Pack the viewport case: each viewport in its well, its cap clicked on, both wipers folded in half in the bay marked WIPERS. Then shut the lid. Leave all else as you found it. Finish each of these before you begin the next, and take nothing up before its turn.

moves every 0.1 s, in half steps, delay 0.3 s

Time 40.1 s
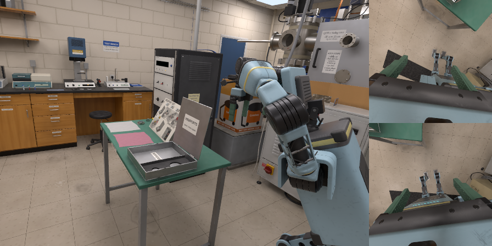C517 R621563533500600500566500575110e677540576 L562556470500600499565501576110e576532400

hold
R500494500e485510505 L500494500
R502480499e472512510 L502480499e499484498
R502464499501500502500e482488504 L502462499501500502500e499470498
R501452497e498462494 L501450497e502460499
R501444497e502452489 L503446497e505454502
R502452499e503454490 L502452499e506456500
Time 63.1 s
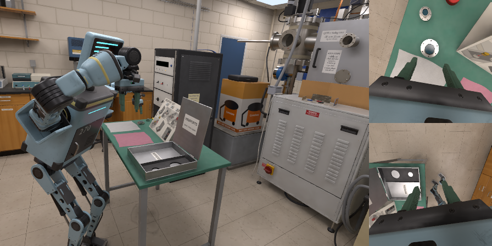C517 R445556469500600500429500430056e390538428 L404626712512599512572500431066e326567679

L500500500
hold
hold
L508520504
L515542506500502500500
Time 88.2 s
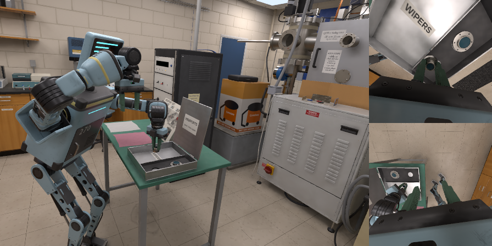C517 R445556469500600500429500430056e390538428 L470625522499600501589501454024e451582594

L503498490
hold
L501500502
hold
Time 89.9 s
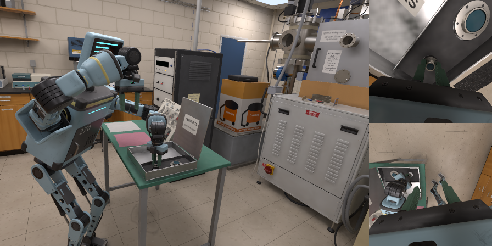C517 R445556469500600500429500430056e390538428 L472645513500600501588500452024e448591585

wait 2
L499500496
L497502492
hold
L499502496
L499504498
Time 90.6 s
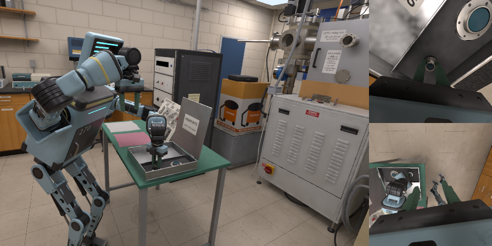C517 R445556469500600500429500430056e390538428 L472646513500600500588500452024e448592585

L498510501
L500512500
L500512500
hold
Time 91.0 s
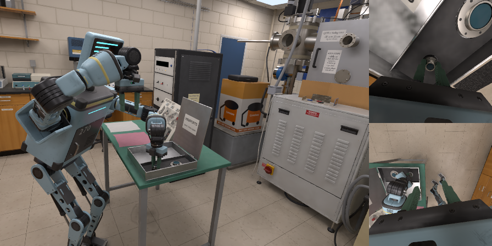C517 R445556469500600500429500430056e390538428 L472647512500600501588500452024e448592584

hold
L498506501500500500540
L498506501500500500540
L500504500500500500540
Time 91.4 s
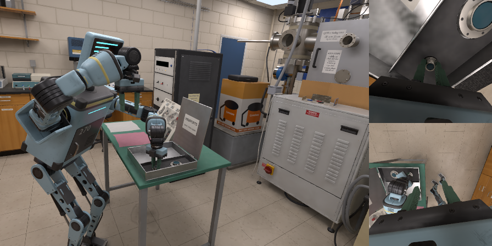C517 R445556469500600500429500430056e390538428 L472648512500600501588500452024e448593584

L500504500500500500529
hold
hold
L500486500
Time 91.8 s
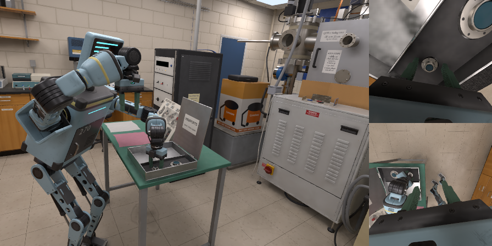C517 R445556469500600500429500430056e390538428 L472649512500600501588500452072e448593584

L500462500
L498436505
L497416516
L492422539500502500500
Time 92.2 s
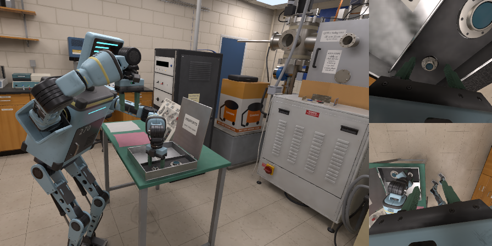C517 R445556469500600500429500430056e390538428 L472645512500600500588500452073e448591584

L484446569
L479470592501504502500
L479488603503504501500
L477498603503504501500
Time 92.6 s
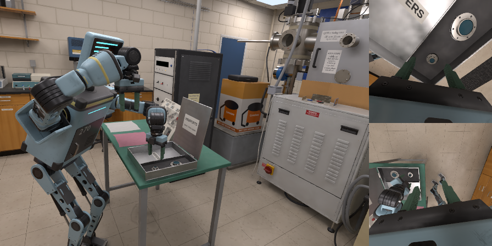C517 R445556469500600500429500430056e390538428 L470630520501600500587499451073e451584594

L476500602
L475502604502504499500
L475502606502504499500
L477502603501504502500
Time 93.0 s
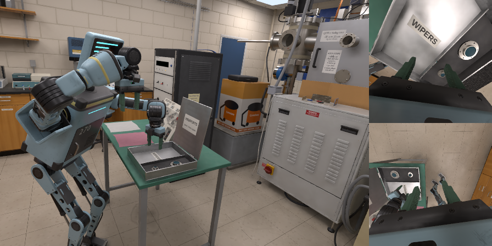C517 R445556469500600500429500430056e390538428 L464628543501600501586500449073e452585617

L477502603501504502500
L476502602503504501500
L476502602
L477502603502502499500
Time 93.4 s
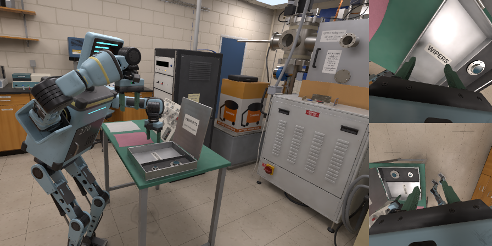C517 R445556469500600500429500430056e390538428 L459628566502600501584499446073e446586640

L477502605502504499500
L477500603503504501500
L477500603503504501500
L476502602502504499500
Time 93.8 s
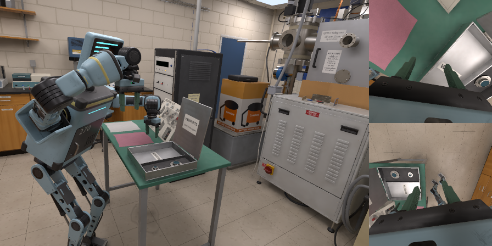C517 R445556469500600500429500430056e390538428 L453628589502600502583499444073e433586660

L476500602
L476500602502504499500
L477502603
L477500603502504499500
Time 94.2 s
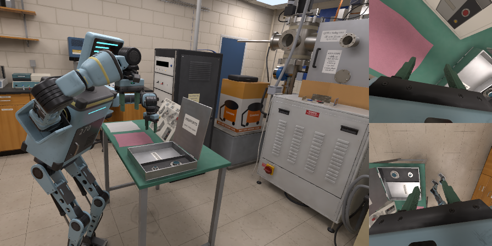C517 R445556469500600500429500430056e390538428 L448628612503600503581500442073e413583678

L477500603
L476502602501504502500
L477502603503504501500e402478515
L478500601502504499500e404488510
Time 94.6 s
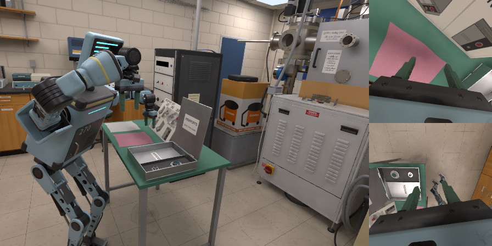C517 R445556469500600500429500430056e390538428 L442628635504600504580499439073e389577689

L478500601
L477500603502502499500
L474502602502504499500
L477500603502504499500
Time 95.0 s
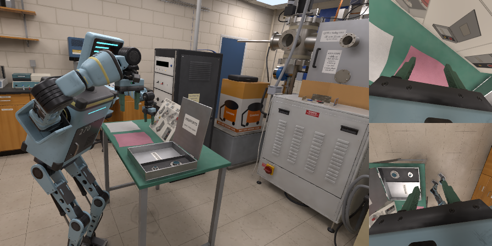C517 R445556469500600500429500430056e390537428 L437628657504600504578499437073e367573691

L477500603502504499500e452496491
L477500603502504499500e457500492
L477502603502504499500e468500492
L479502603e479498495
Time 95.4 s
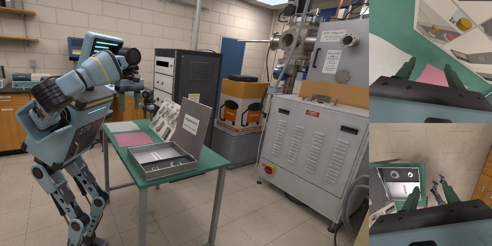C517 R445556469500600500429500430056e390537428 L431629680505600505576500435073e353570689

L480500602502502499500e486500496
L486500605e496502499
L492502604504500499500e510504503
L506502604506496498500e528506507
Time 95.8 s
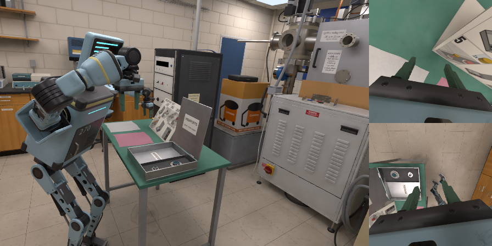C517 R445556469500600500429500430056e390538428 L426629703505600505575499433073e348570688

L526504599506490498500e553508511
L549504587505484496500e572510513
L574504565507478495500e584518511
L581504544509476495500
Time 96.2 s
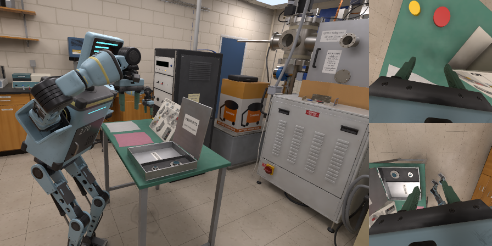C517 R445556469500600500429500430056e390538428 L426629726506600508577500436073e354571690

L574504529509480495500
L550504516506486498500
hold
L506500500
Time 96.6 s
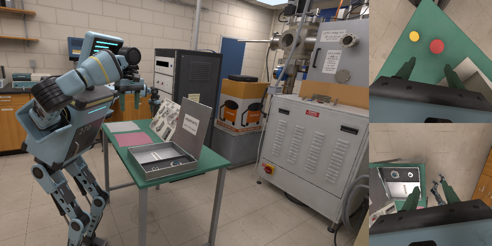C517 R445556469500600500429500430056e390537428 L441630738508599513586500449073e372574691

hold
hold
hold
hold
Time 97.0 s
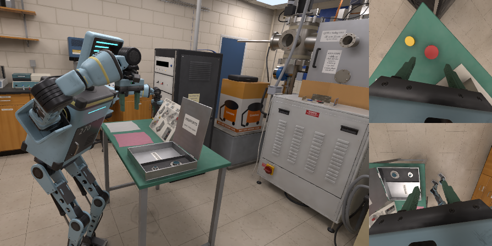C517 R445556469500600500429500430056e390537428 L444630738508599514588500452073e375575691

L503518503
L507538508
L510556511502498499500
L509566514
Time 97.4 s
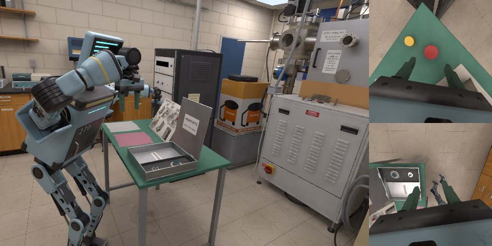C517 R445556469500600500429500430056e390537428 L445632739508599514588500452073e375575691

L508562512
L505552509
L504542505
L501530504
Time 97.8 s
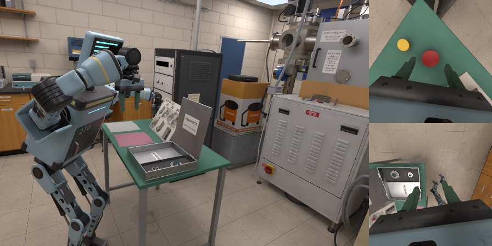C517 R445556469500600500429500430056e390537428 L447645742508599515588500452073e381577690

L501518502
hold
hold
L500498500
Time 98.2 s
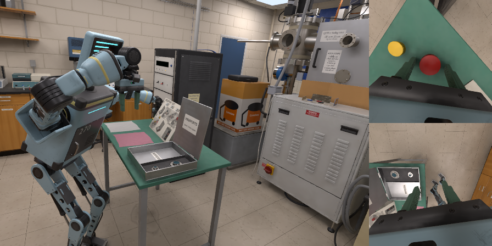C517 R445556469500600500429500430056e390537428 L447652742508598515588500452073e384578690

L500498500499500498460
L500500500500500500460
L500500500500500500460
L500500500500500500460
L500500500500500500490
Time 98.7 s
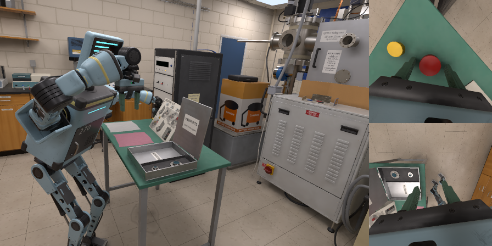C517 R445556469500600500429500430056e390537428 L447652742509598515588500452061e383578690

L500500500500500500490
L500496500500500500490
L497474497
L495448491
L488424485e460494506
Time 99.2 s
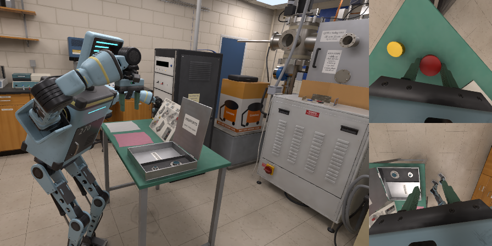C517 R445556469500600500429500430056e390537428 L447652742509598515588500452050e383578690

L479414477e451488504
L458428464500498500500e429482503
L435450448
L425476437497498499500
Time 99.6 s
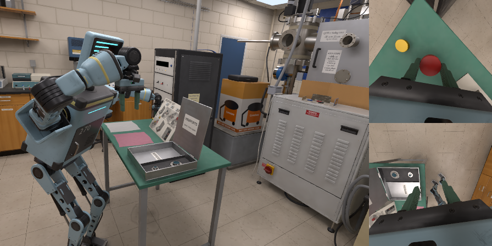C517 R445556469500600500429500430056e390538428 L445639740509598515588500452050e375575691

L426496428
L445506413498504501500e421490485
L468506401498510501500e445496487
L490504393498514501500e465496491
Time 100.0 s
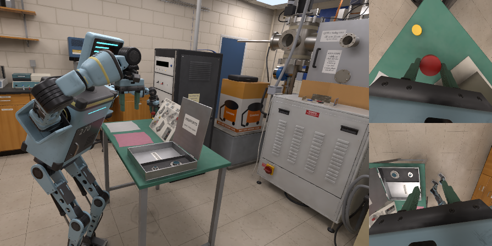C517 R445556469500600500429500430056e390538428 L431630728509598516589500454050e354570689

L507502392498516501500e490496497
L522500393498518501500e511498502
L532500396498520501500e528504507
L537498398498520501500
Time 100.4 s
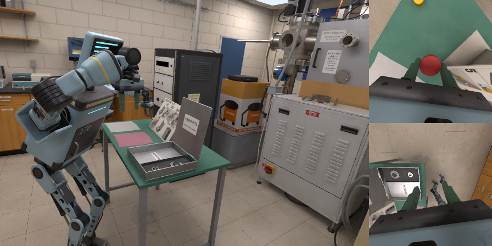C517 R445556469500600500429500430056e390537428 L426630706510598515585500447050e345569687

L540496397498520501500
L541498399498520501500
L541496399498520501500
L540496401499520498500e572518507
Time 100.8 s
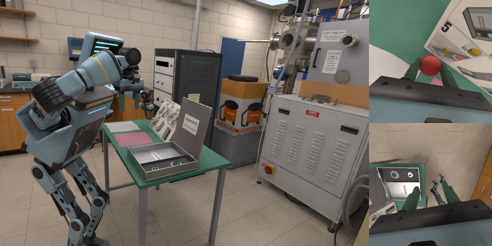C517 R445556469500600500429500430056e390537428 L433630683512598514576500435050e354570689

L542496401499522498500e584522503
L542496401500522500500e591522500
L541496399500520500500e599520491
L541496399498520501500
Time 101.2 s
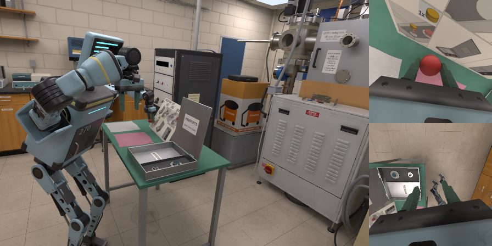C517 R445556469500600500429500430056e390538428 L442629661514598511565500424050e370573691

L539496400498520501500
L540494401499520498500
L541496399500520500500
L541496399500520500500e603518449
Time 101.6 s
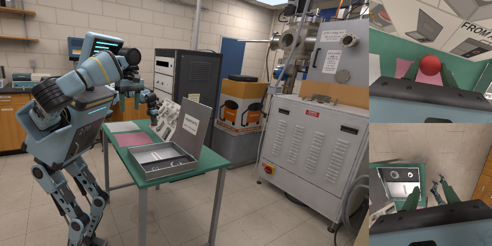C517 R445556469500600500429500430056e390538428 L452628639515599509552500414050e393578688

L541496399500522500500e598510441
L540494401499522498500
L540496401499520498500
L541496399500520500500
